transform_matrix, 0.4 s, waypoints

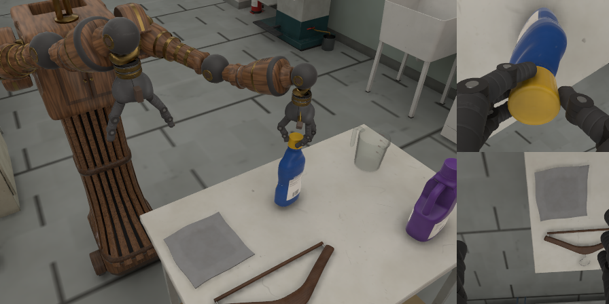R 674 27 494, 0 0 -100, 0 100 0, 126, tips 0 -75 145, 23 74 147, 0 74 147, -23 74 147. L 697 522 270, 0 0 -100, -69 -73 0, 41, tips 0 32 144, 23 -6 147, 0 -27 147, -23 -23 147. Camera 1461 -157 1049, -67 37 -64, 50 87 -2
right matrix: -1.000 -0.001 0.000 0.674 -0.001 1.000 0.000 0.027 0.000 0.000 -1.000 0.494; gripper: 0.126; thumb: 0.000 -0.075 0.145; index: 0.023 0.074 0.147; middle: 0.000 0.074 0.147; ring: -0.023 0.074 0.147
left matrix: 0.727 -0.686 -0.003 0.697 -0.686 -0.727 0.002 0.522 -0.003 0.001 -1.000 0.270; gripper: 0.041; thumb: 0.000 0.032 0.144; index: 0.023 -0.006 0.147; middle: 0.000 -0.027 0.147; ring: -0.023 -0.023 0.147

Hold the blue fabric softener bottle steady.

right matrix: -1.000 0.000 -0.001 0.675 0.000 1.000 0.000 0.027 0.001 0.000 -1.000 0.494
left matrix: 0.728 -0.685 -0.004 0.698 -0.685 -0.728 0.003 0.522 -0.006 0.001 -1.000 0.270; gripper: 0.026; thumb: 0.000 0.011 0.138; index: 0.023 -0.004 0.147; middle: 0.000 -0.010 0.142; ring: -0.023 -0.007 0.141
